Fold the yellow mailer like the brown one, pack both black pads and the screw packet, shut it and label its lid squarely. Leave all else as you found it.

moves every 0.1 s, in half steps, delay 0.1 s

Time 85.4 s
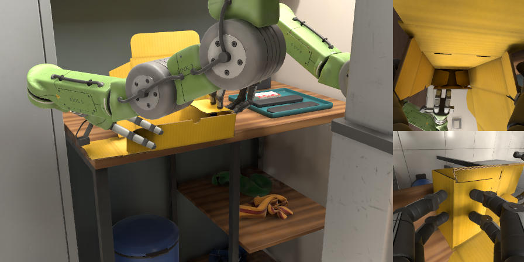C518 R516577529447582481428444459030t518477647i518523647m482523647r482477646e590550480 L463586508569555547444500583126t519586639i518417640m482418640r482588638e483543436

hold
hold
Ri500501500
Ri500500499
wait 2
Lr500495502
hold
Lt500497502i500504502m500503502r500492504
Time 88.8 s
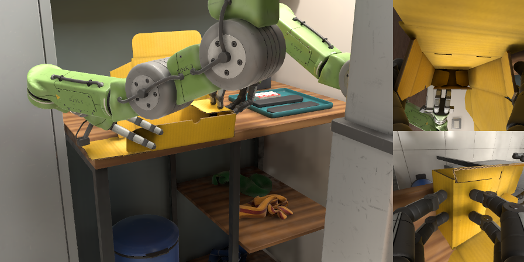C518 R516578529447582481428444459030t518477647i518523646m482523647r482477646e590550480 L463586508569555547444500583126t519583641i518420642m482421642r482584639e483543436

hold
Lt500497501i500503502m500503501r500493504
Ri500500501
Lt500498501i500503502r500493504
Lm500501501
hold
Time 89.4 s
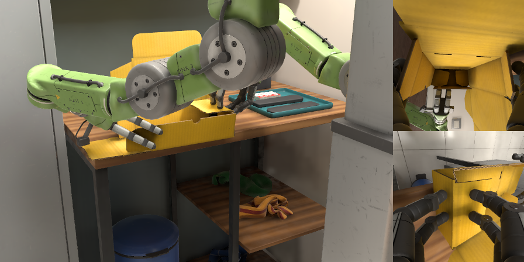C518 R516578529447582481428444459030t518477647i518523647m482523647r482477646e590550480 L463586508569555547444500583126t519580642i518423643m482422643r482584640e483543436

hold
hold
hold
hold
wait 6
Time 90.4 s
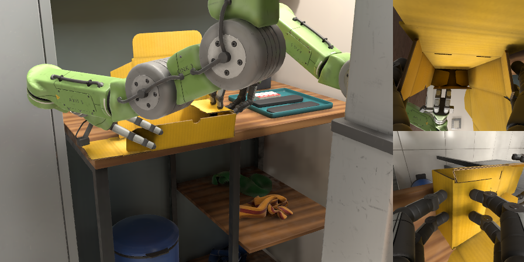C518 R516578529447582481428444459030t518477647i518523647m482523647r482477646e590550480 L463586508569555547444500583126t519580642i518423644m482422643r482583641e483543436

hold
hold
hold
hold
hold
hold
hold
hold
hold
Ri500500501
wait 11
Ri500499500
Ri500499500
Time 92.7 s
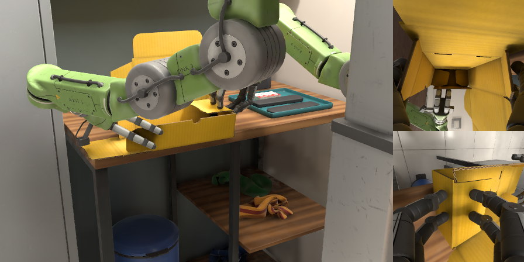C518 R516577529447582481428444459030t518477647i518523647m482523647r482477646e590550480 L463586508569555547444500583126t519580642i518423644m482422643r482583641e483543436

Ri500499500
Ri500499500
Ri500501500
Ri500501500
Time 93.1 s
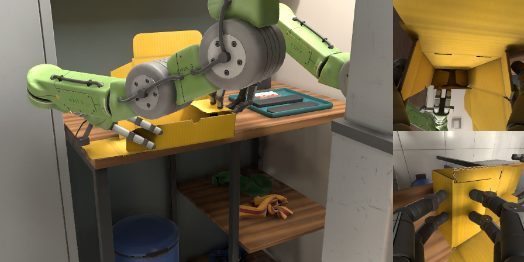C518 R516578529447582481428444459030t518477647i518523646m482523647r482477646e590550480 L463586508569555547444500583126t519580642i518423644m482422643r482583641e483543436

Ri500500501
Ri500500501
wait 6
Ri500499500
hold
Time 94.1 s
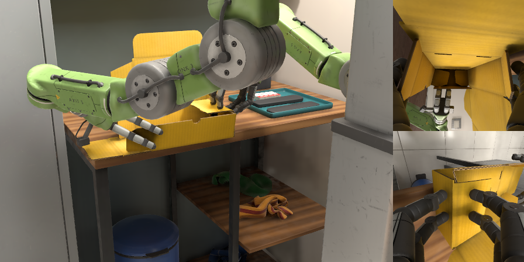C518 R516578529447582481428444459030t518477647i518523647m482523647r482477646e590550480 L463586508569555547444500583126t519580642i518423644m482422643r482583641e483543436

hold
hold
hold
hold
hold
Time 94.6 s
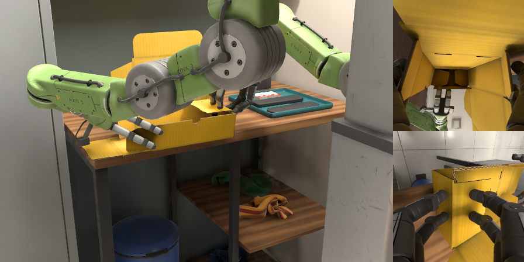C518 R516578529447582481428444459030t518477647i518523647m482523647r482477646e590550480 L463586508569555547444500583126t519580642i518423644m482422643r482583641e483543436

hold
hold
hold
hold
hold
hold
hold
Ri500500501
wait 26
Ri500499500
hold
hold
hold
Ri500499500
Ri500499500
Ri500500501
Ri500500501
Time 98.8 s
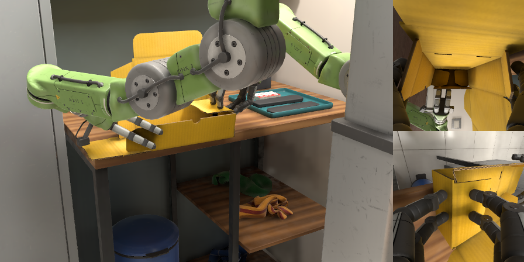C518 R516578529447582481428444459030t518477647i518523647m482523647r482477646e590550480 L463586508569555547444500583126t519580642i518423644m482422643r482583641e483543436

Ri500500501
Ri500499500
Ri500500499
Ri500500499
Ri500500501
Ri500500501
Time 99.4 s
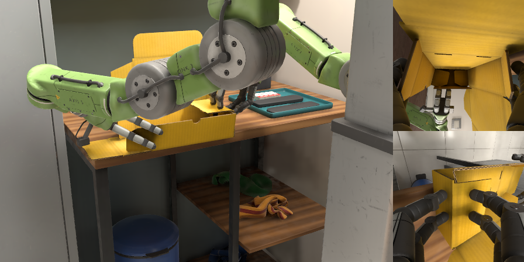C518 R516578529447583481428444459030t518477647i518523646m482523647r482477646e590550479 L463586508569555547444500583126t519580642i518423644m482422643r482582641e483543436

Lt500492505i500509505m500509505r500486507
hold
Rt500500499 Lm500508504
Lt500496502i500506502m500507503r500486506
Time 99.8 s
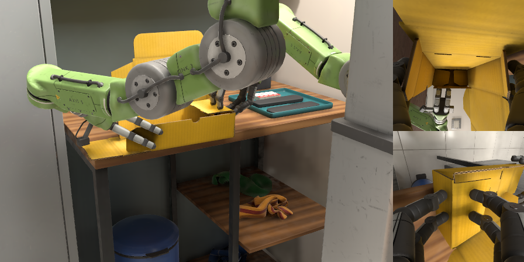C518 R516578529447583481428444459030t518477647i518523646m482523647r482477646e590550479 L463586508569555547444500583126t519573646i518430648m482428647r482580643e483543436

Rr500501501 Lt500496501i500506501m500507502r500485505
Lt500493502i500510502m500511503r500482506
Ri500499501 Lt500493502i500509502m500512503r500481506
Lt500494502i500509503m500513504r500480507
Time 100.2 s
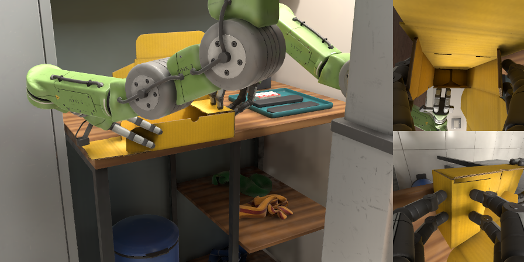C518 R516578529447583482428444459030t518477646i518523647m482523647r482476647e590550479 L463586508569555547443500582112t519565649i518437650m482434649r482574646e483543436

Lt500496501i500509502m500512503r500480506
Rr500502499
Lm500509502r500484504
Ri500499499 Lt500497500i500506500m500509501r500485502
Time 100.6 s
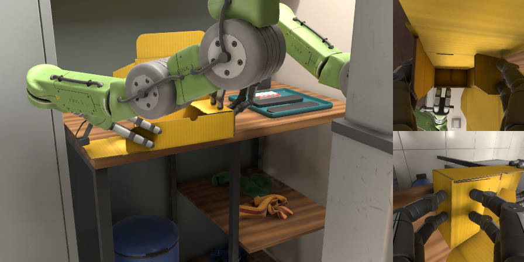C518 R516578529447583482428444459031t518477646i518523647m482523647r482476647e590550479 L463586508569555547444500583102t519561650i518443651m482441651r482565649e483543436

Lt500508497i500485495m500488495r500507497
Li500482495m500484494r500510496
Rr500503500 Li500487496r500512495
Ri500497499 Lt500503499m500496499r500507497
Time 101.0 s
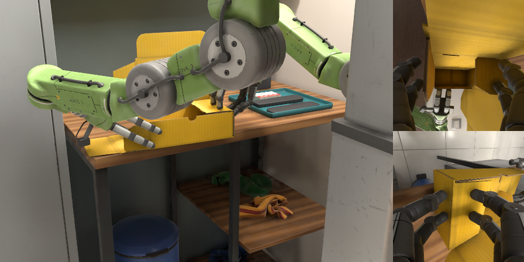C518 R516578529447583482428444459032t518477646i518525647m482523647r482476647e590550479 L463587508569555547444500583120t519568647i518432647m482431647r482569647e483544436

Rr500504500 Lr500504498
Rr500504499 Lm500502501
Ri500496499 Lr500499500
Rr500504499 Lt500499500
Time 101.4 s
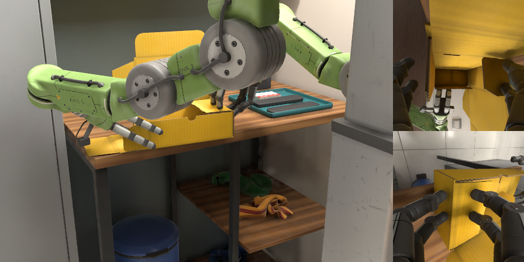C518 R516578529447583482428444459032t518477646i518525647m482523647r482476647e590550479 L463587508569555547444500583124t519570647i518430646m482430646r482574644e483544436

Lm500501500r500497501
R500506497503504494500i500495499 Lr500496502
R497514497507512485500r500504499 Lr500496502
R496520496510514476500i500495499 Lr500495502
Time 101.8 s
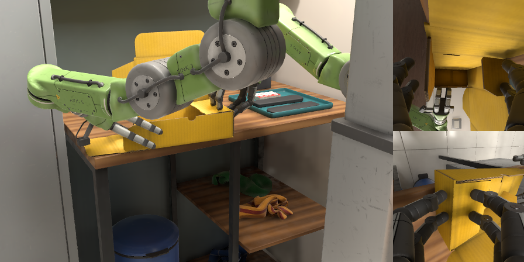C518 R516579529451586485423449461030t518477646i518523646m482523647r482478646e589550479 L463586508569555547444500583123t519569647i518430646m482431647r482573645e483543436

R494526494510512473500r500503500 Lr500495502
R496528496512508472500i500497500 Lr500495502
R496530496512504472500t500499501i500499501m500499500r500501501 Lr500495502
R500524497509502480500i500501501m500495500r500499501 Lr500495502
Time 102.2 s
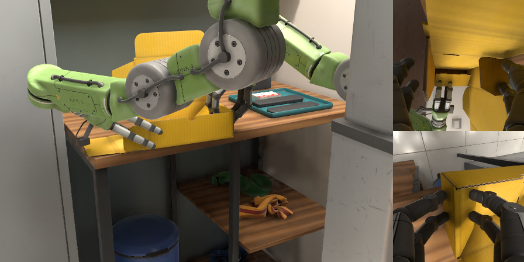C518 R515584529468595495412469463030t518476646i518523646m482523647r482477647e585549479 L463586508569555547444500583123t519569647i518430646m482431647r482571646e483543436

R504512499
R507502499503500497500t500507498i500490497m500491497r500511497
R508500500504500499500t500517493i500476490m500478490r500525490 Lr500496501
R508498500t500525489i500465483m500466482r500536482 Lr500497501
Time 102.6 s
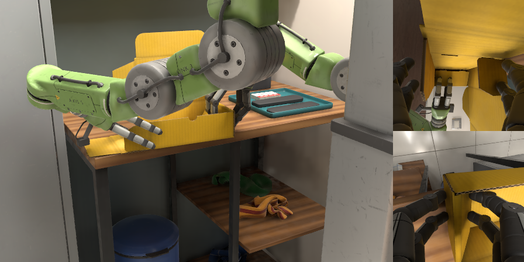C518 R516586528472596497411474463019t518482645i518516645m482515645r482482646e585550478 L463586508569555547444500583123t519569647i518430646m482431647r482568647e483544436

R508496500503500500500t500521490r500533482
R508496500503500500500i500473486r500531483
R506496500m500473486 Lr500499500
R506498500501500501500r500531484
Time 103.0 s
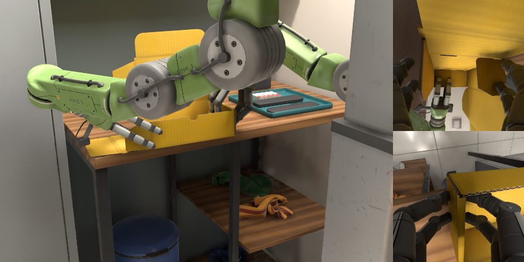C518 R517586529473596499411474463015t518483644i518515644m482514644r482484645e585550477 L463586508569555547444500583123t519569647i518430646m482431647r482567647e483544436

Lr500499500
R504502499501500501500 Lr500501500
R501504499
R501504499
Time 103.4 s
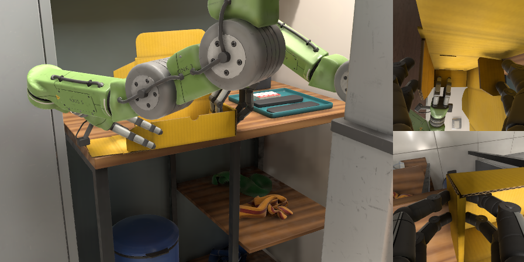C518 R517586529472596500411474463015t518483644i518515644m482514644r482484645e586550477 L463587508569555547444500583123t519569647i518430646m482431647r482569647e483543436

hold
hold
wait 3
R503498497
hold
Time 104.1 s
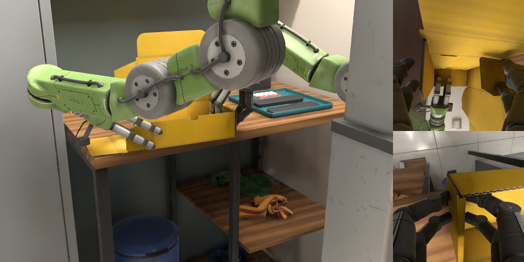C518 R517587529472596500411474463015t518484644i518515644m482514644r482484645e586550477 L463587508569555547444500583123t519569647i518430646m482431647r482569647e483543436

hold
Lt500501500m500499500r500501500
Lt500507499i500494499m500493499r500507499
Lt500512496i500488496m500488496r500514495
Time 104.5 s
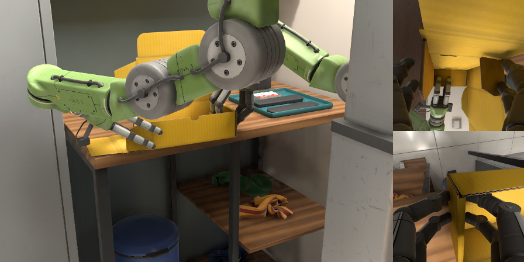C518 R517587529472596500411474463015t518484644i518515644m482514644r482484645e586550476 L463587508569555547444500583124t519570647i518430646m482430646r482570647e483543436

Lt500517492i500484492m500485492r500520489
R503498500 Lt500513492m500488492
Li500493495m500492495r500506495
Lr500500499
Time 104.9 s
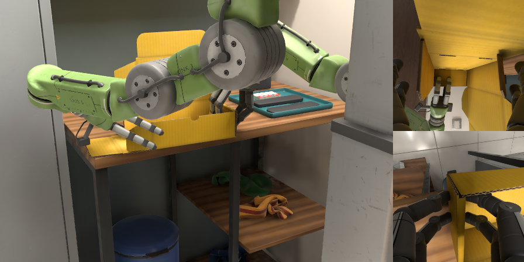C518 R517587529472596500411474462015t518483644i518515644m482514644r482484645e586550477 L463587508569555547444500583126t519588639i518414639m482414639r482590637e483543436

Lt500499500r500498501
hold
Lt500499500
Lt500501499i500498499m500499499r500501499
L497494494t500505496i500494496m500495496r500505496
Rt500519492i500474487r500531483 L490488490t500500501i500500501m500502501r500499501
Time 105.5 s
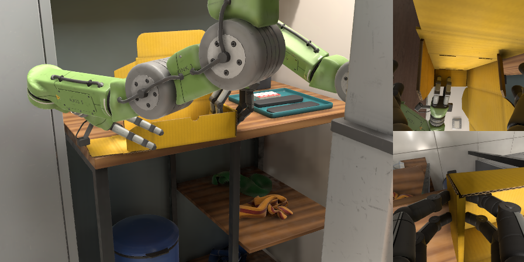C518 R517587529472596500411474462015t518483644i518515644m482514644r482484645e586550477 L463586508569555547444500583126t519589636i518410637m482410637r482590637e483543436

L482478484497496500500t500493505i500508505m500509506r500492506
L476466479496492499500t500488508i500514509m500512508r500488508
L490456484489482497500t500487508i500514508m500512507r500487508
L513454496480470494500t500498501i500505502m500504502r500494503
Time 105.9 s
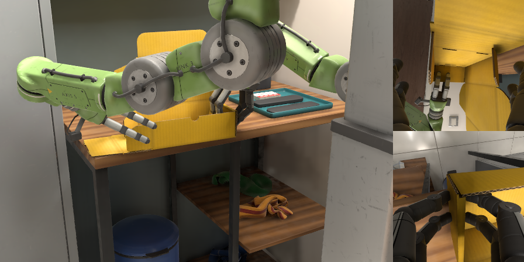C518 R517587529472596500411474462015t518484644i518515644m482514644r482484645e586550477 L458580505566556549438504578126t519579644i518421644m482421643r482580643e483540434

L534458509476460493500t500504498i500499500m500499500r500499500
L547460516475456491500t500499500i500502502m500503502r500497502
L552460519476454490500i500502502m500503502
L549460519479452487500t500494503i500504502m500505502
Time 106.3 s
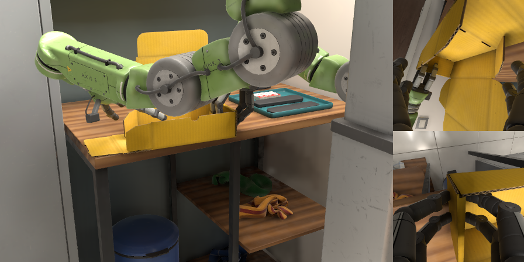C518 R518587529472596500411474462015t518484644i518515644m482514644r482484645e586550477 L467571508552563558417521552126t519578644i518423645m482423645r482576646e497540428

L549460519480450486500t500491504i500514505m500512505r500488504
L549460519483450486500t500501500i500502501m500499500r500499500
L542468520483454486500t500501500i500502501m500502501r500498501
L535482522479460484500i500495498m500497499r500505499
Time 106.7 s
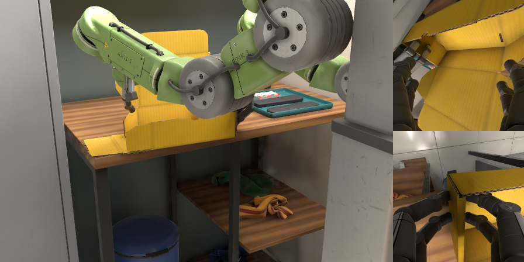C518 R518587529472596500411474462015t518484644i518515644m482514644r482484645e586550477 L476563512535568565407535514126t519575646i518429648m482427647r482571648e509539421

L525504529472468480500t500499501r500503499
L500500500500500500500
L499498499
hold
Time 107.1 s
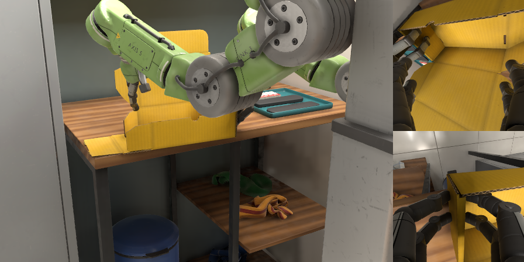C518 R517587529472596500411474462015t518484645i518515644m482514644r482484645e586550477 L476563514532569565407537507126t519574647i518426647m482427647r482574647e509539420

hold
hold
L501500499500500500500
R500498500 L501500499
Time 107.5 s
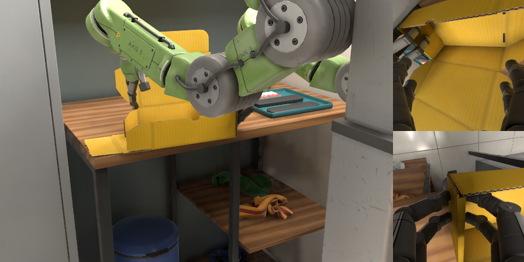C518 R518587529473596500411474463015t518484645i518515644m482514644r482484645e586550477 L476562514532569565407536507126t519574647i518426647m482427647r482574647e509539420

hold
L503498500
L507512513483490491500e486502517
L512530533463476480500e471502539
